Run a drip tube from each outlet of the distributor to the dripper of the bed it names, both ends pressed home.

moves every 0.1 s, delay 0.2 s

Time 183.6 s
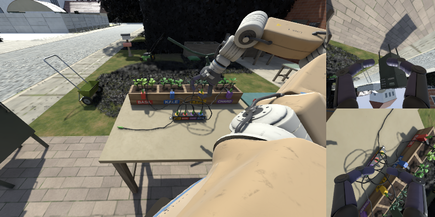C541 R532577371461590518447462576025t500479630i500520631e600520324 L347594178457582537426491433025t500521630i500480630e417516119 E454540

R437512486490510515500
R438515488490510515500
R438518490490510515500e464562533
R436522492490511515500e461555525
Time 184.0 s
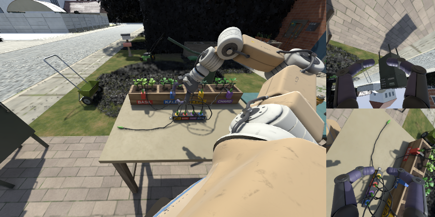C541 R505583365446583512466465587025t500479630i500520631e591538337 L347594178457582537426491433025t500521630i500480630e417516119 E454540

R436525493491511514500e463546517
R440528494491511514500
R441532496490511515500
R443536499490511515500
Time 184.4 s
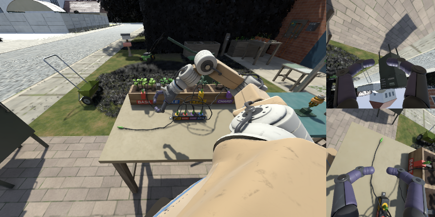C541 R479593362432573511486473595025t500479630i500520631e575559345 L347594178457582537426491433025t500521630i500480630e418516118 E454540

R446540502491511515500
R449543505491511515500
R454546507491511514500
R458549508492511513500
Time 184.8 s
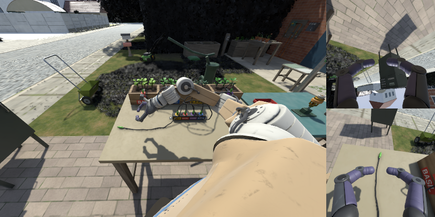C541 R454609362420559511505487599025t500479630i500520631e562579341 L347594178457582537426492433025t500521630i500480630e418516118 E454540

R465549509494510511500
R476542508496507508500
R486530506498504504500
R494518505
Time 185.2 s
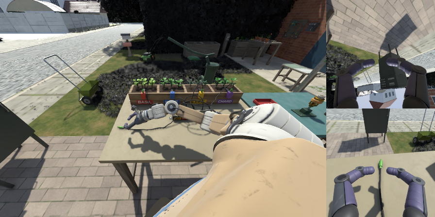C541 R437629365413547515518501598025t500479630i500520631e551594332 L347594178457582537426492433025t500521630i500480630e418516118 E454540

R500507504
R502502502
hold
hold
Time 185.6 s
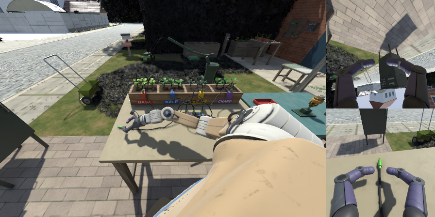C541 R436632366413547517519500598025t500479630i500520631e548596331 L347594177457582537426492433025t500521630i500480630e418516118 E454540

R502499500
hold
R498502501
R493505501
R487510502
R484514502
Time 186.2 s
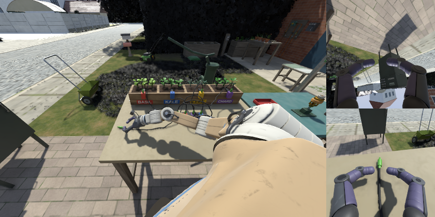C541 R435633366413547517519500598025t500479630i500520631e546596330 L347594178457582537426492433025t500521630i500480630e418516119 E454540

R485514502
R491512501501500500500
R496508500
R499505501
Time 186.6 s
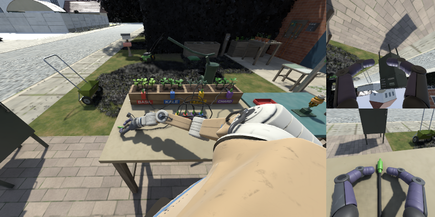C541 R429639367413547517519500598025t500479630i500520631e538597329 L347594177457582537426492433025t500521630i500480630e418516118 E454540

hold
Rt500501501
hold
hold
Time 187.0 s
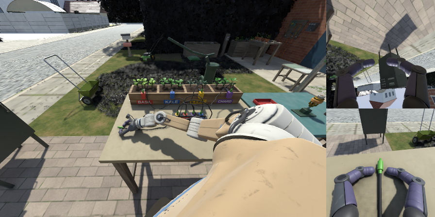C541 R428640367413547517519500598024t500480629i500520631e537597329 L347594178457582537426492433025t500521630i500480630e418516119 E454540

Rt500504501i500495500
hold
Rt500504500i500495500
Rt500503500i500495500
Rt500503500i500495500
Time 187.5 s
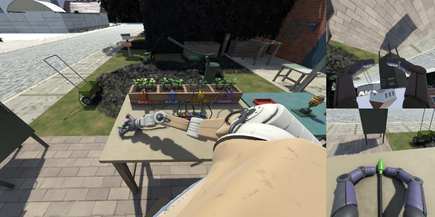C541 R428640367413547517519500598016t500483630i500516631e537597329 L347594178457582537426492433025t500521630i500480630e418516119 E454540

Rt500503500i500495500
Rt500503500i500495500
Rt500503498i500493496
Rt500509494i500485490
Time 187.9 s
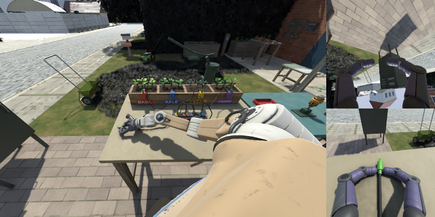C541 R428640367413546517519500598011t500485630i500512631e537597329 L347594178457582537426492433025t500521630i500480630e418516119 E454540

Rt500514490i500478483
R502500500i500479485
R503496500t500515491i500478484
R503491500
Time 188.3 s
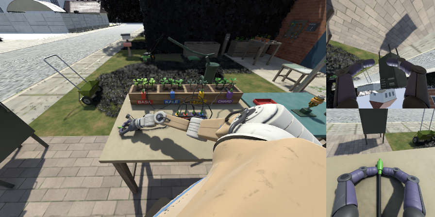C541 R428640367413547517519500598008t500486629i500511630e537597329 L347594178457582537426492433025t500521630i500480630e418516119 E454540

R502484500t500512493i500481487
R501480500t500509496i500486492
R501479500t500506497i500489494e503493507
R501482500e503493507
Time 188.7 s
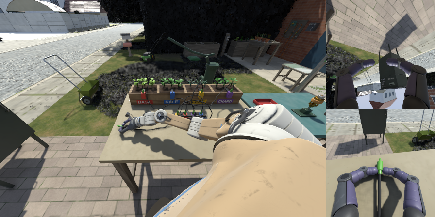C541 R428635367413547517519500598008t500486629i500511630e539596330 L347594177457582537426492433025t500521630i500480630e418516118 E454540

R501489500
hold
hold
hold
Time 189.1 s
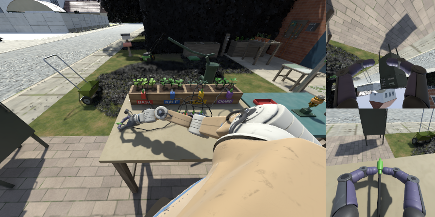C541 R428631367413547517519499598008t500486629i500511630e540595332 L347594178457582537426492433025t500521630i500480630e418516118 E454540

hold
hold
hold
R502497500
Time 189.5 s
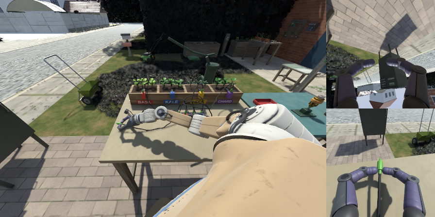C541 R428631367413547517519499598008t500486629i500511630e540595332 L347594178457582537426492433025t500521630i500480630e418516118 E454540

R503491499t500510494i500484490
R505482498501499500500t500511494i500483489
R510468495505494497500i500482489
R516456494509489493500
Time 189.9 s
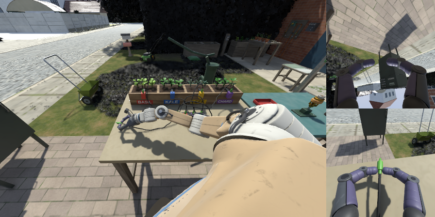C541 R429628367413547517518499598008t500486629i500511630e541594332 L347594177457582537426492433025t500521630i500480630e418516118 E454540

R522451495514484490500t500513493i500480487
R527450497518480488500t500515491i500477484
R532452500519478486500t500517489i500474480
R536454504519478486500t500519487i500471476
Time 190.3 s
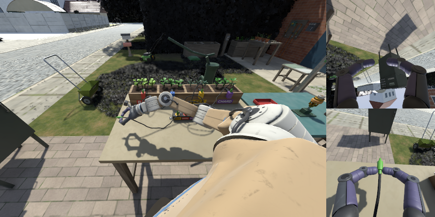C541 R437610364417555509497479598008t500486630i500511631e546583342 L347594177457582537426492433025t500521630i500480630e418516118 E454540

R539459509519479486500t500521484i500468472e507451522
R541461512519478486500t500523482i500466468e510446519
R543466516519478485500e511446514
R545469520519478485500e512447509
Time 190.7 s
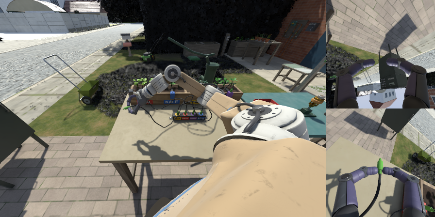C541 R452593367427569503463457582008t500486630i500511631e551563351 L347594177457582537426492433025t500521630i500480630e418516118 E454540

R545474524519478486500e511451505
R545478528519479486500e510454502
R543484531519479486500e507458499
R543488533519479486500e505463497
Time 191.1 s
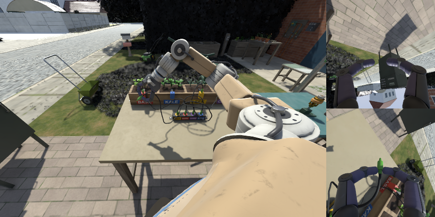C541 R470583377441581504432448552008t500487630i500511631e556543353 L347594177457582537426491433025t500521630i500480630e418516118 E454540

R542491535520479486500e503467496
R540496536520479486500e500474496
R538500538520479486500e497478497
R537504540520479486500e497481497
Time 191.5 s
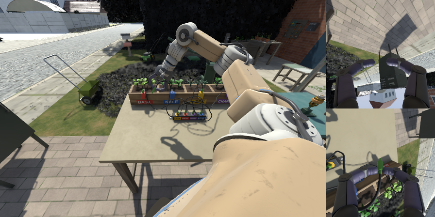C541 R490580394457589513411456509008t500487630i500511631e559529351 L347594177457582537426492433025t500521630i500480630e418516118 E454540

R533508540520480486500e498486497
R532512542521479486500e499492498
R530517542521479486500
R526522540520480486500
